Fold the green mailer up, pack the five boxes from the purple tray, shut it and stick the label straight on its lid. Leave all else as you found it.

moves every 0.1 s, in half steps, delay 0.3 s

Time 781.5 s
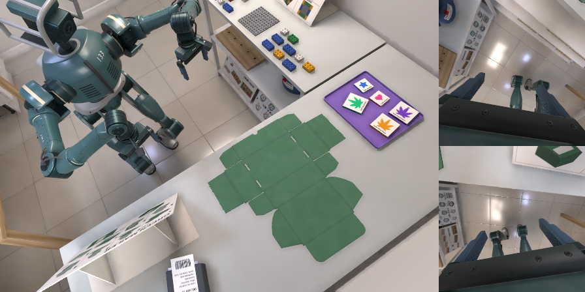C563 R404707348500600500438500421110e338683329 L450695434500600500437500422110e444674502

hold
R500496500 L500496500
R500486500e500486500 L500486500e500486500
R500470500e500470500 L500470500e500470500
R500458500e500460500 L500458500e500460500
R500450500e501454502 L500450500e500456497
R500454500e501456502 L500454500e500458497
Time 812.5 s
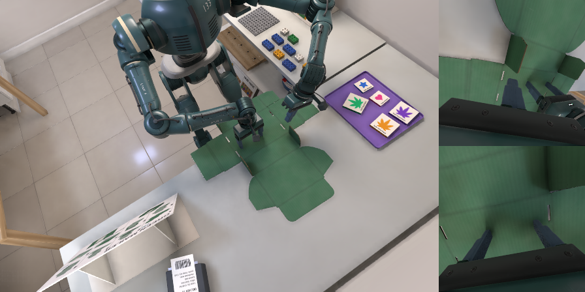C563 R501741372505600492416500445088e425679360 L538722385468592478423462450000e571669467

L498522592496502508500
L495530592
L495534592
L495536592
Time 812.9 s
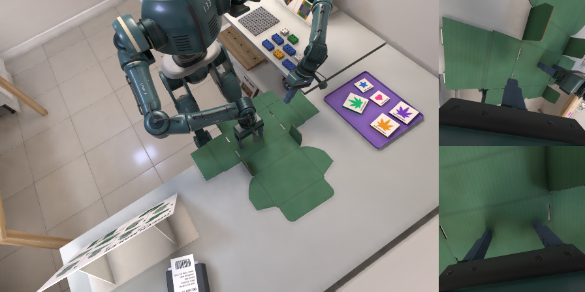C563 R501741372505600492416500445088e425679360 L538723406459587473427451453000e574667492

L493542586
L492548572
L486564540
L476576509
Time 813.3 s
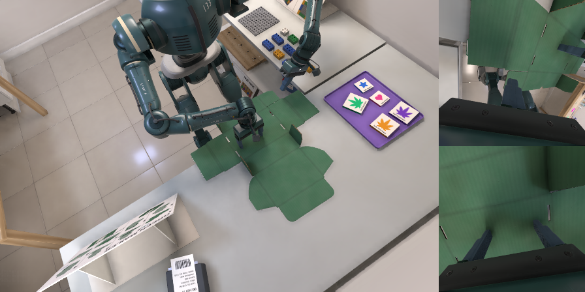C563 R501741372505600492416500445088e425679360 L537730427458587472427450453000e571663512

L463560484
L455526470
L462484472
L474454478
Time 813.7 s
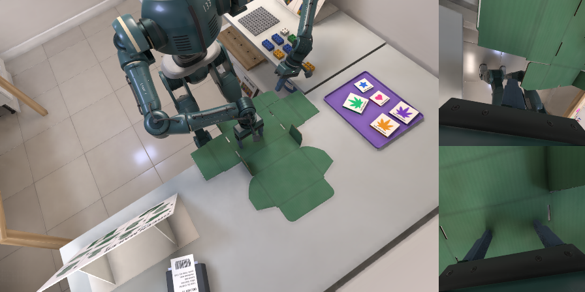C563 R501741372505600492416500445088e425679360 L532745434458587473427450453000e569663516

L483462480
L490486485
hold
hold
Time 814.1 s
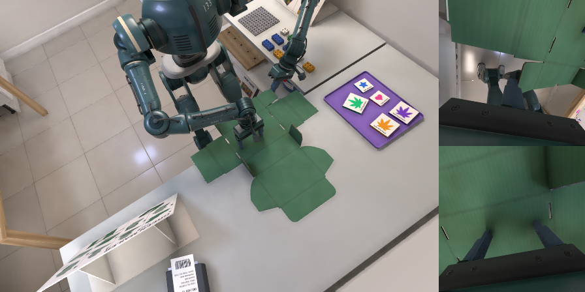C563 R501741372505600492417500445088e425679360 L526741431459587474427451452000e570666512

hold
L486470486
L471442477502500499500e508492481
L459446469506500492500e513504456
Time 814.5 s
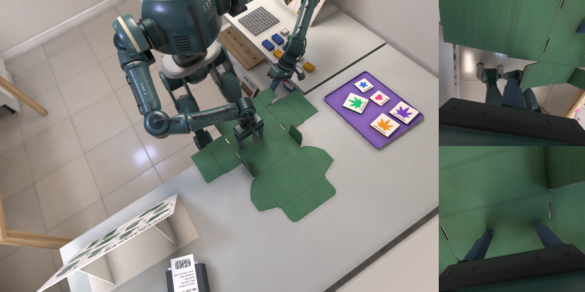C563 R501741372505600492417500445088e425679360 L525740429459587473427451453000e571667512

L451462465510500487500e513518425
L444484460510500484500
L443506459510500484500
L448530462511500485500
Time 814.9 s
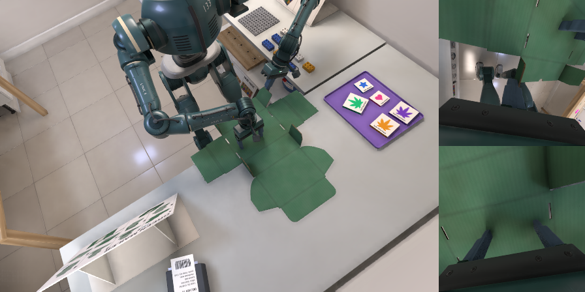C563 R501741372505599492417500445088e425679360 L518730425462589476425455451000e572666506

L458548467510500487500
L472552479508500488500
L487544490507500489500
L495526497
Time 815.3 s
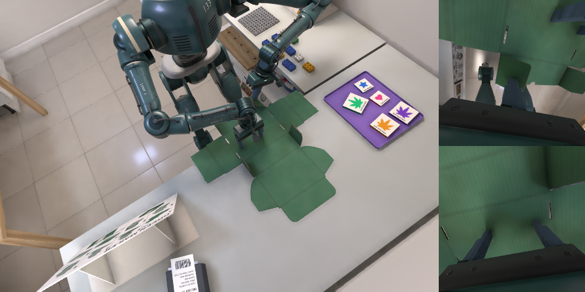C563 R501741372505600492417500445088e425679360 L506733417474595483420469448000e572675484

hold
hold
hold
hold
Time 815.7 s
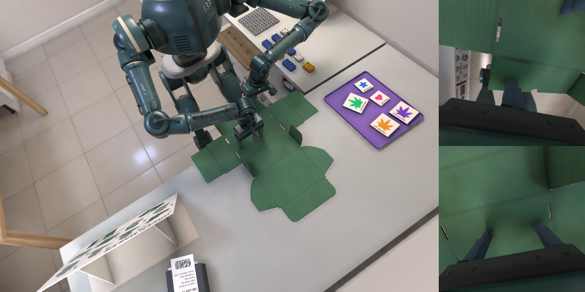C563 R501741372505600492417500445088e425679360 L503740415481597487419476447000e569681473

L489494506498528491500
L480488514496556480500e494486455
L479486515496564473500
L480488514496564473500
L483494514495566475500
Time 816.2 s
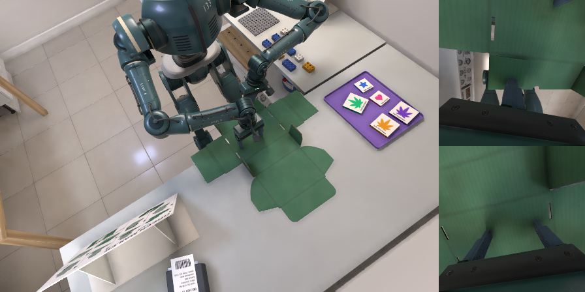C563 R501741372505600492417500445088e425679360 L501739416484598488411480460000e569680472

L487502513495566475500
L489508512494564474500
L490512513494564474500e479490455
L490512513496564473500e479488452
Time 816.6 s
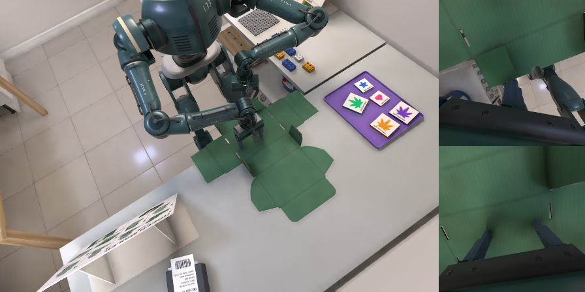C563 R501741372505600492417500445088e425679360 L497737419499599488400500509000e566678460

L490516510494562471500e476494452
L498532504487558469500e470504457
L506546495481550464500
L516542479474536465500
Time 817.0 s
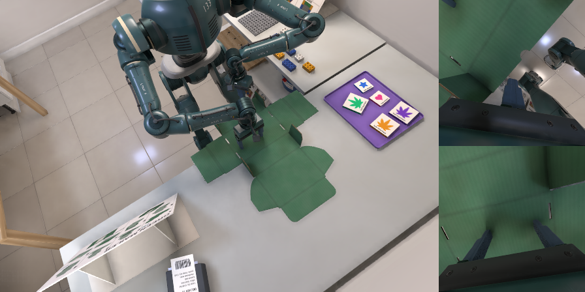C563 R501741372505599492417500445088e425679360 L494739423513597480419522554000e562676450

L522526467470524470500
L518484475
L510442487503502500500
L517426486519498510500
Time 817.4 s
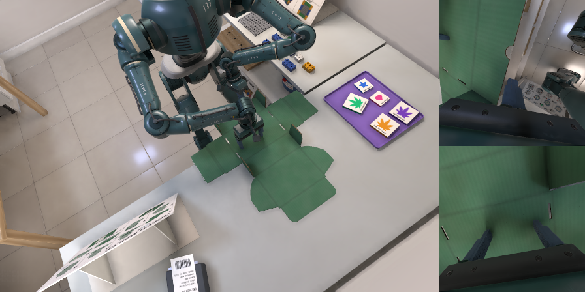C563 R501741372505600492417500445088e425679360 L496748420528586458450550571000e554679441

L528430477527498517500
L539440468529500520500
L549452462531500521500
L550464457531498521500
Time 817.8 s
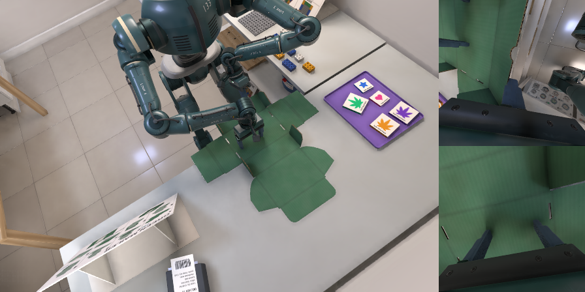C563 R501741372506599492416500445088e425679360 L499736417526589462452546575000e557672442

L544470459529496520540
L525450480523498515540
Re498512504 L513428497516498513540e509454521
L533442483510498510540
